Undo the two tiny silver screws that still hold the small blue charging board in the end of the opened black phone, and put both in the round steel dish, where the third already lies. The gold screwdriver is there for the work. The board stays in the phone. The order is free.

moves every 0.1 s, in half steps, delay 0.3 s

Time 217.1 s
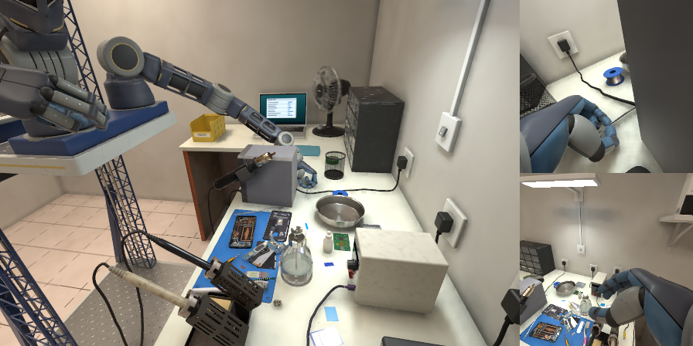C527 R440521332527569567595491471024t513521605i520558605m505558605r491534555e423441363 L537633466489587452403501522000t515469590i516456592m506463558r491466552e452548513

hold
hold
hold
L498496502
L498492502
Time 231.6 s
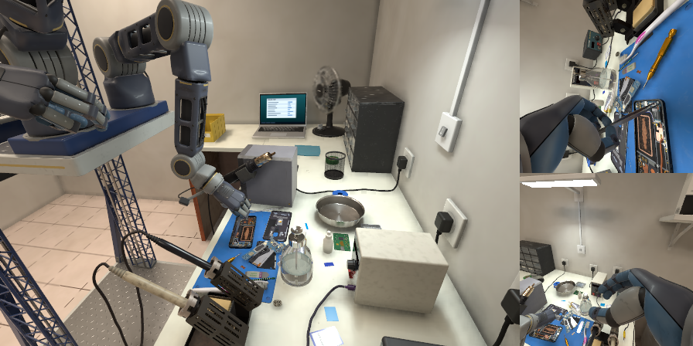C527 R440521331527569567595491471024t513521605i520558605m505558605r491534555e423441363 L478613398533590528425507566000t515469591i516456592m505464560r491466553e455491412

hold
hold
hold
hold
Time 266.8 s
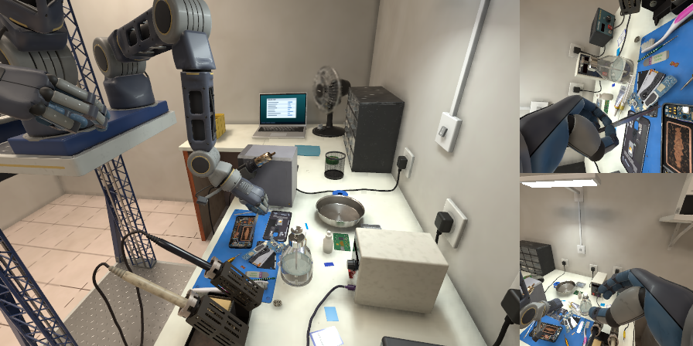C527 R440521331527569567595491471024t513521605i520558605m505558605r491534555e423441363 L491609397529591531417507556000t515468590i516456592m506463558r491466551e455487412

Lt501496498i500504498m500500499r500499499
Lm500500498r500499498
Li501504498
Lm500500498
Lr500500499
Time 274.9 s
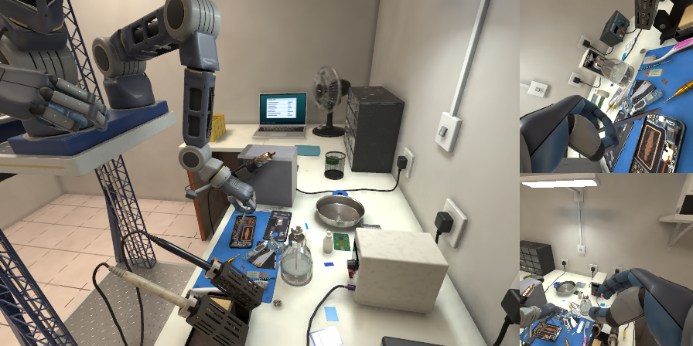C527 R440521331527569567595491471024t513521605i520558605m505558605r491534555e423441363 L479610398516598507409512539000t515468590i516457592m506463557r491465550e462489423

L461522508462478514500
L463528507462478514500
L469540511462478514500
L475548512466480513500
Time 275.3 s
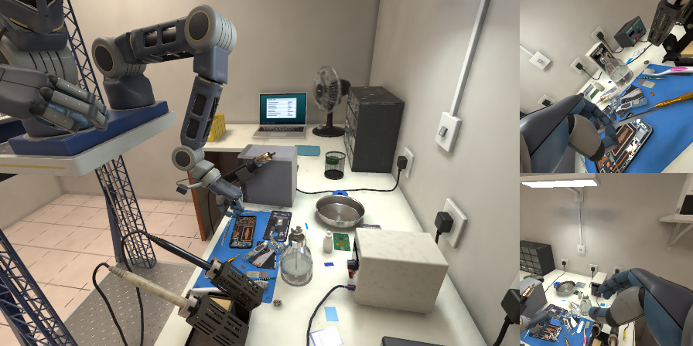C527 R440521331527569567595491471024t513521605i520558605m505558605r491534555e423441363 L469613398507598480402511519000t515468590i516457592m506463557r491465550e469499433

L485548510473486508500
L491544507482492505500
L495534505490496503500
L496524503496498503500
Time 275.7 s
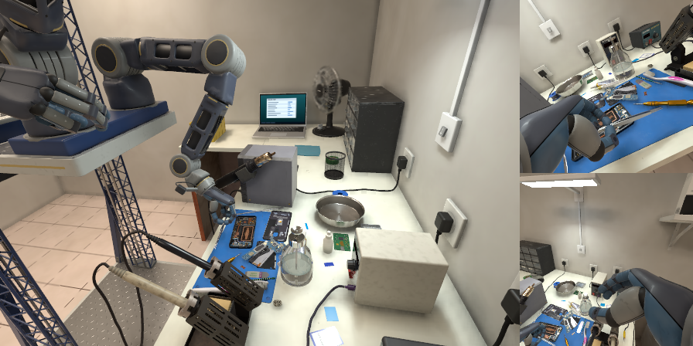C527 R440521331527569567595491471024t513521605i520558605m505558605r491534555e423441363 L463622399503590456400504502000t515468590i516457592m506463557r491465550e472515443

L498512502
hold
hold
hold
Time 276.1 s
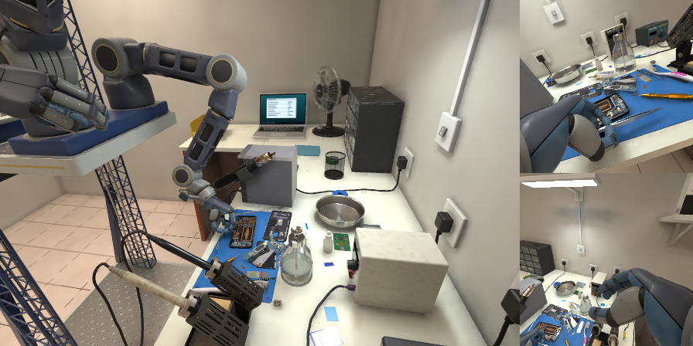C527 R440521331527569567595491471024t513521605i520558605m505558605r491534555e423441363 L462629399502587450400501498000t515468590i516457592m506463557r491465550e472521445

L493502507
L488504514500502500500
L490506512
L497508505
L498508500
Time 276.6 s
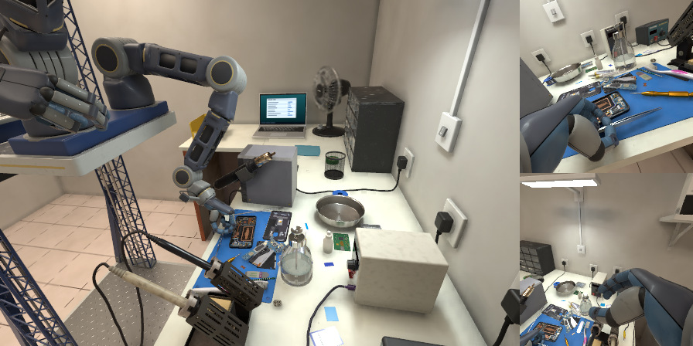C527 R440521331527569567595491471024t513521605i520558605m505558605r491534555e423441363 L462630400502587450400501499000t515468590i516457592m506463557r491465550e471523446

L498506500
Lt501498500r500500501
L498502502
Lm500500501
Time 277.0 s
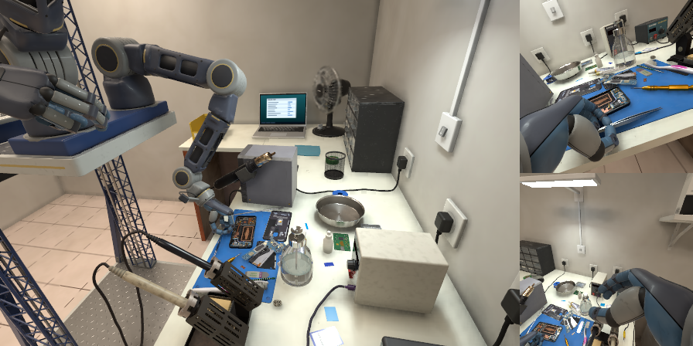C527 R440521331527569567595491471024t513521605i520558605m505558605r491534555e423441363 L461632401502587450400501499000t515468590i516457592m506463557r491465550e471524446

L500500500
hold
hold
hold
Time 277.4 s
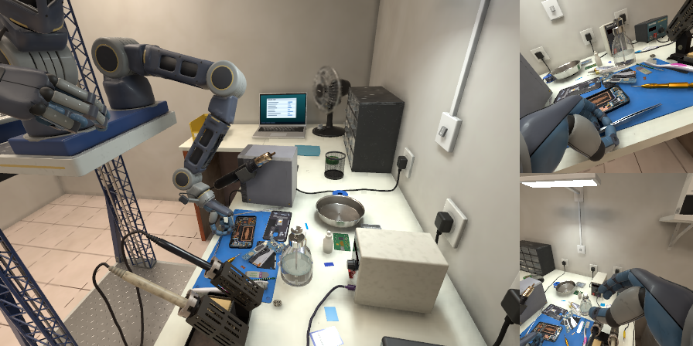C527 R440521331527569567595491471024t513521605i520558605m505558605r491534555e423441363 L461632401501587450400501499000t515468591i516457592m506463557r491465551e471525446

L498500500
L498502500
hold
hold
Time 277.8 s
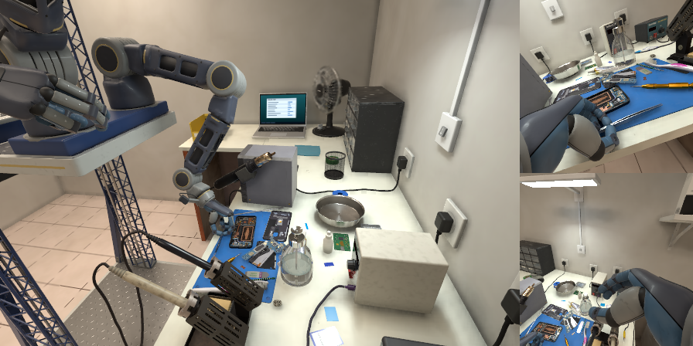C527 R440521331527569567595491471024t513521605i520558605m505558605r491534555e423441363 L461633401502587450400501499000t515468590i516457592m506463558r491465551e471525446

hold
Lt500499500
Lm500500501r500501501
hold
hold
Lm499500501r500500501
Li500501499
Lm500500502
Lr500500501
Lm500500501
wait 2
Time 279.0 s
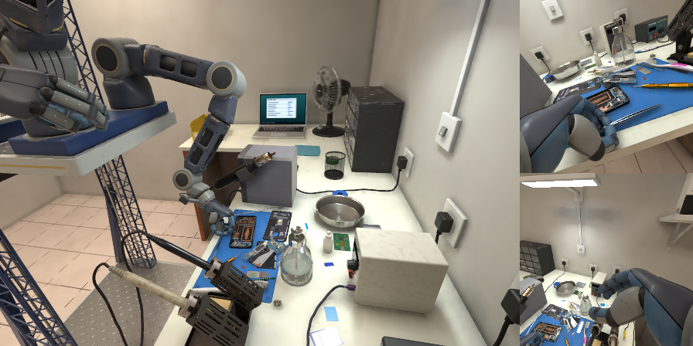C527 R440521331527569567595491471024t513521605i520558605m505558605r491534555e423441363 L461633401502587450400501499000t515468590i516456592m505464560r491466553e471525446

Lt499500500
L498500500
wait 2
L498500502
hold
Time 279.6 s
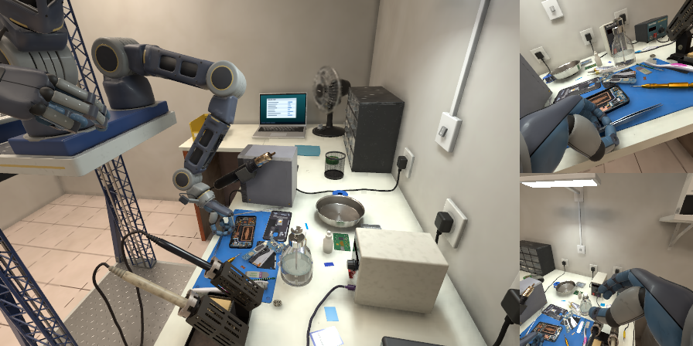C527 R440521331527569567595491471024t513521605i520558605m505558605r491534555e423441363 L461633401502587450400501499000t515468590i516456592m505464560r491466553e471525446

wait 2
Li500501500
Lt500501500i500499500
Lt500504500i500497500
Lt500506500i499494500
Lt500507500i499491499m500500501r500500501
Lt500506501i499493500m500500502
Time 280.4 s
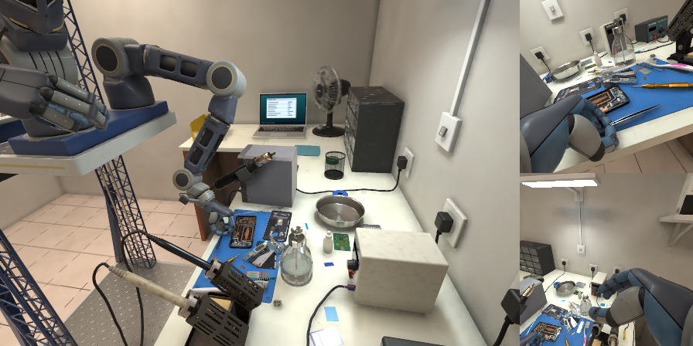C527 R440521331527569567595491471024t513521605i520558605m505558605r491534555e423441363 L461633401502587450400501499000t515469590i516455592m505464560r491466553e471525446

Lt499505501i499495500r500500502
Lt500499501m500499502
Lt500497500m500499502
Lm500499502
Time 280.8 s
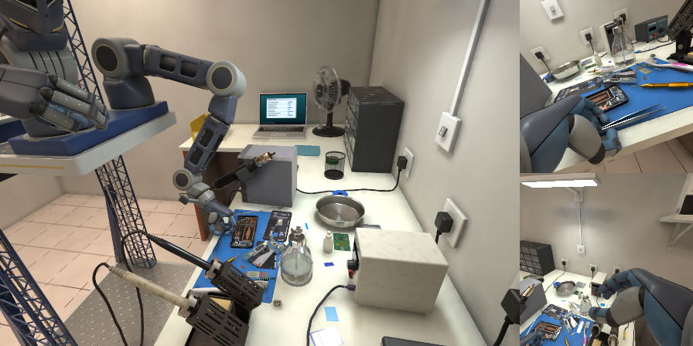C527 R440521331527569567595491471024t513521605i520558605m505558605r491534555e423441363 L461633401502587450400501499008t515476590i515448591m505464561r491466554e471525446

Li500500501
Lm500500502r500501501
hold
L498500500
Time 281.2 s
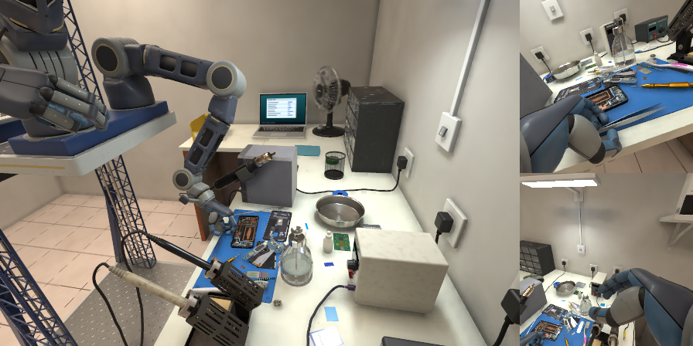C527 R440521331527569567595491471024t513521605i520558605m505558605r491534555e423441363 L461633401502587450400501499007t515474591i515447591m505463562r491466555e471525446

Lt500501500i500501500m500500501
L496500501i500501499m500500499r500499499
Lr500499498
Lt500499500m500500501r500499500
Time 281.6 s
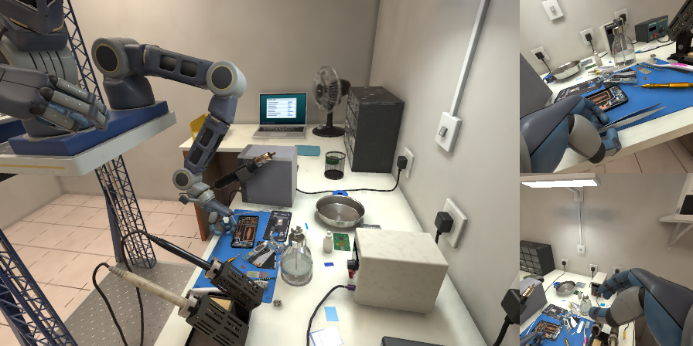C527 R440521331527569567595491471024t513521605i520558605m505558605r491534555e423441363 L461632401502587450400501499006t515474591i515447592m505464562r491467556e471525446

hold
Lr500500501
Lm499499501
L498496500r500501500
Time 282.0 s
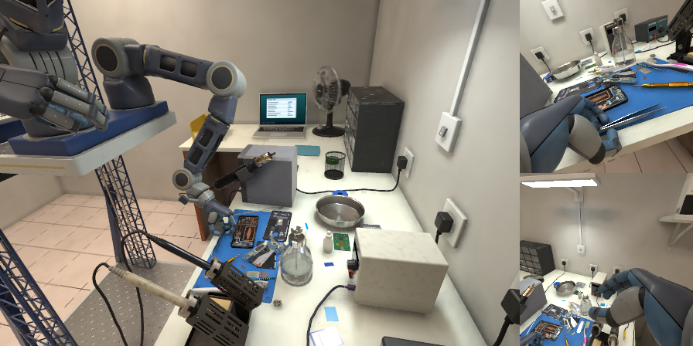C527 R440521331527569567595491471024t513521605i520558605m505558605r491534555e423441363 L461633401502587450400501499006t515474591i515448591m506464562r491466555e471525446

L498490500
L500484500
L500478500
L498470498
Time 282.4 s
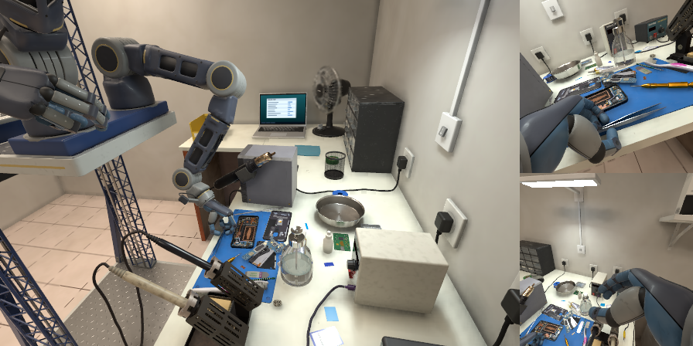C527 R440521331527569567595491471024t513521605i520558605m505558605r491534555e423441363 L461632401501587450400501499005t515474591i515448591m505463562r491466556e471524446

L497460496
L498444488
L499432476502502498500
L499428454510512497500
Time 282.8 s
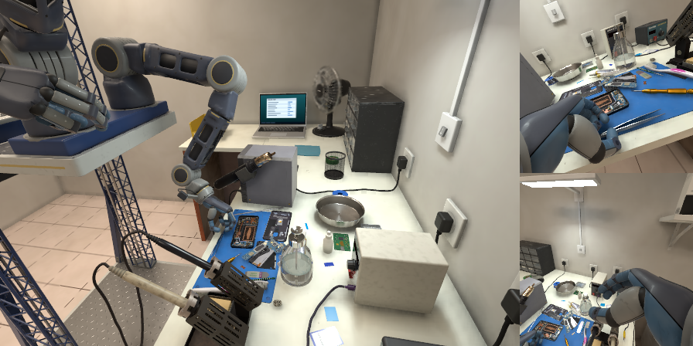C527 R440521331527569567595491471024t513521605i520558605m505558605r491534555e423441363 L460627401501587450400501499006t515473591i515448591m505463562r491467555e472519446

L503434437517524493500
L507450434523534493500e478418445
L510470440527542490500
L512482446529544490500
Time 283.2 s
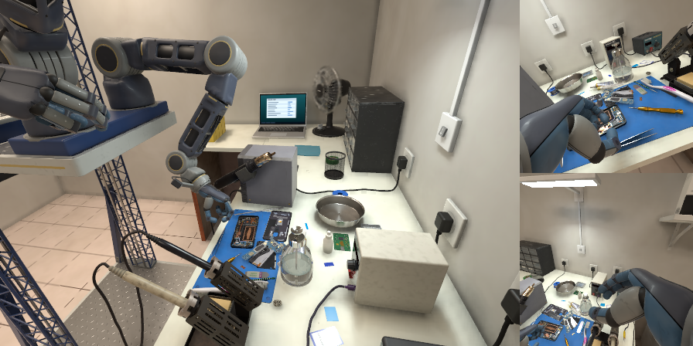C527 R440521331527569567595491471024t513521605i520558605m505558605r491534555e423441363 L461615395501588453400503503006t515473591i515447591m505463562r491467555e472508442

L513488450529544490500
L511494452529544490500
L512500454529542488500
L510512458527538490500
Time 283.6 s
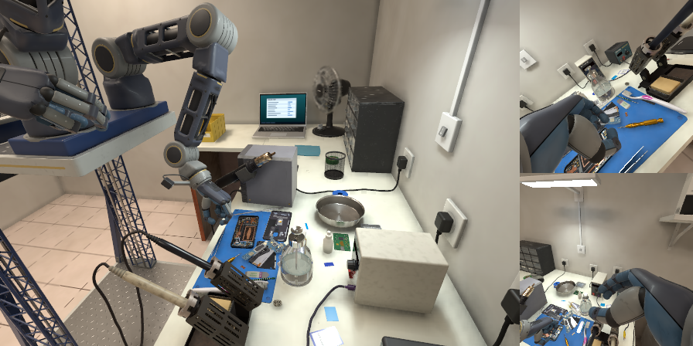C527 R440521331527569567595491471024t513521605i520558605m505558605r491534555e423441363 L463608383496596471406506533006t515473591i515447591m505463562r491467555e466492429

L507526467521532493500
L505534479513520494500
L501534490506510497500
L499520496
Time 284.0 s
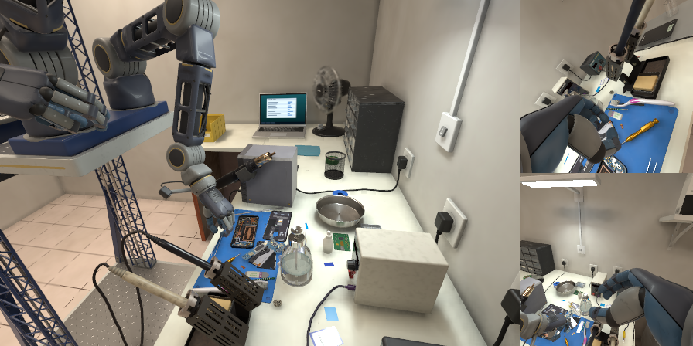C527 R440521331527569567595491471024t513521605i520558605m505558605r491534555e423441363 L466609372498600495423502564006t515473591i515447591m505463562r491467555e456487415

hold
L498498502
hold
hold
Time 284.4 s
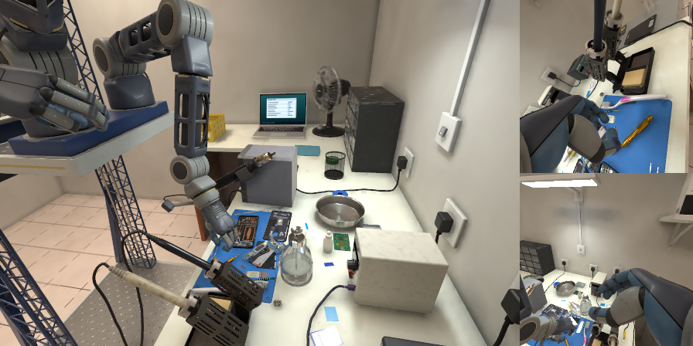C527 R440521331527569567595491471024t513521605i520558605m505558605r491534555e423441363 L467615370500600500428500569006t515473591i515447591m505463562r491467555e455491413

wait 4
L499516504502504500500t500503500i500497501
L497536508502506500500
L497550507i500498500
L498554502
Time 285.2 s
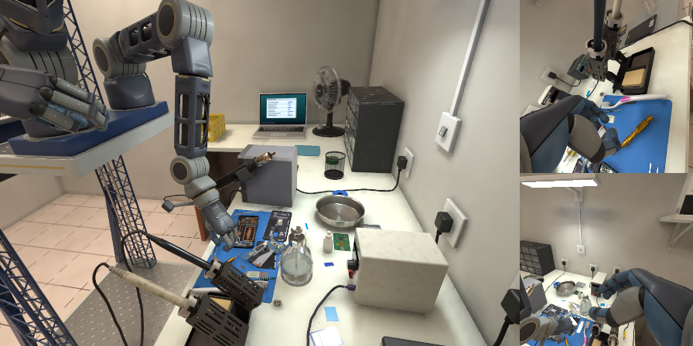C527 R440521331527569567595491471024t513521605i520558605m505558605r491534555e423441363 L467616370500600500428500569006t515473591i515447591m505463562r491467555e456491413

L498548500
L500536502
L500524502
L498516502
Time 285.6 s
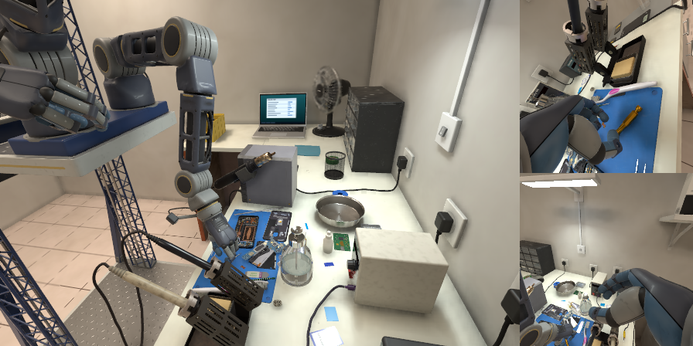C527 R440521331527569567595491471024t513521605i520558605m505558605r491534555e423441363 L466628371500600501429499571010t515476591i515445591m505463563r491467555e456503412

L498510500
L498508502
hold
hold
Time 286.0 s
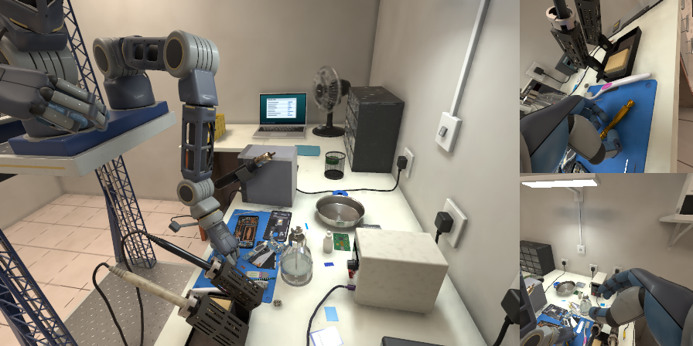C527 R440521331527569567595491471024t513521605i520558605m505558605r491534555e423441363 L466632371500600501429500571010t515476591i515445591m505463563r491467555e456507412

Li499500501
L498502500
hold
L498502502i499499501
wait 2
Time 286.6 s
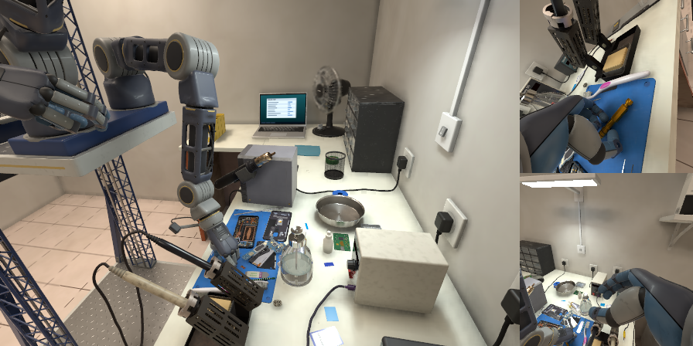C527 R440521331527569567595491471024t513521605i520558605m505558605r491534555e423441363 L466633371500600500429500571010t515476590i515446591m505463563r491467555e456508412

Lt500495500i500504501
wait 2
L496502503500500500500i501505500m501500500
hold
Lt500504500i501505500
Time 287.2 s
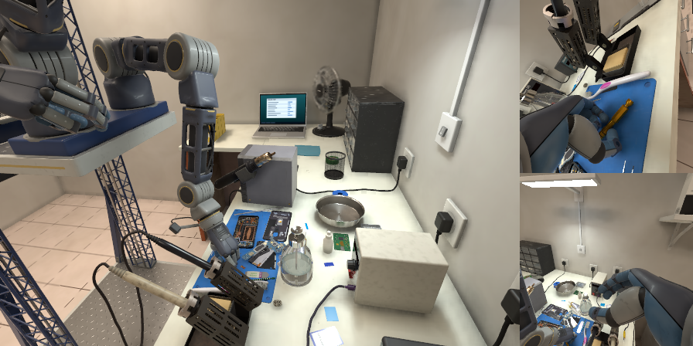C527 R440521331527569567595491471024t513521605i520558605m505558605r491534555e423441363 L467633371500600500429500571005t515473590i515447591m505463562r491467555e456508412

Lt500504500i500504500
L496502503t500500499i500501500
Lt500495498i500503498m500500498r500499498
Lt501491497i501505497m500500497r500500497
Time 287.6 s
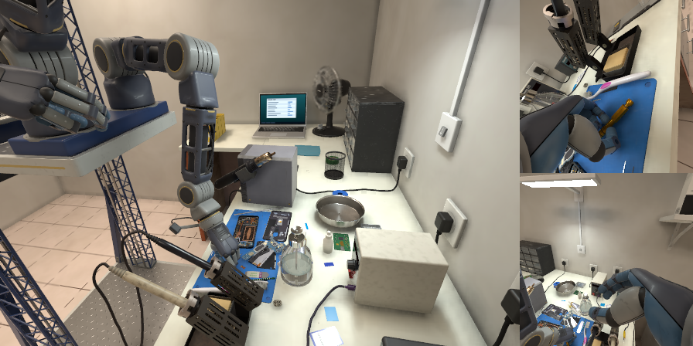C527 R440521331527569567595491471024t513521605i520558605m505558605r491534555e423441363 L467633371500600500429500571003t515473590i516452591m506463562r491467555e456508412

Lt501492497i501506497
Lm500500497r500500498
Li501507498m500500497r500500498
Lr500500498
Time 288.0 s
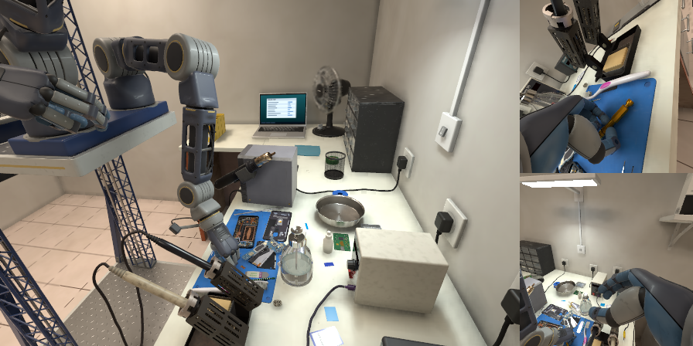C527 R440521331527569567595491471024t513521605i520558605m505558605r491534555e423441363 L467633371500600500429500571000t515471589i516453590m506463560r491466553e456508412

Lm500500497r500500498
Lt500493498i501507497r500500498
hold
Lt501493497m500500498r500499498
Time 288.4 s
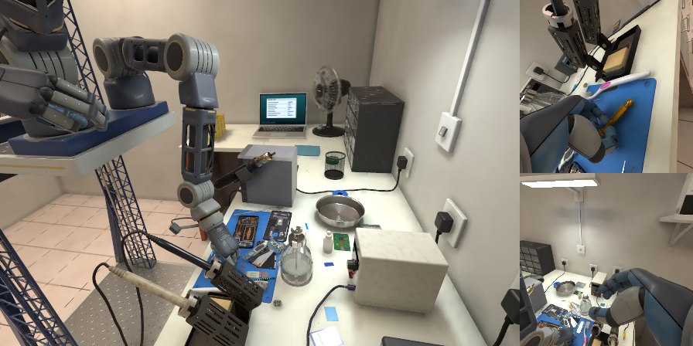C527 R440521331527569567595491471024t513521605i520558605m505558605r491534555e423441363 L467633371500600500429500571000t515471589i516453591m506463557r491466551e456508412

hold
hold
L496496503m500499498r500499499
L496490503
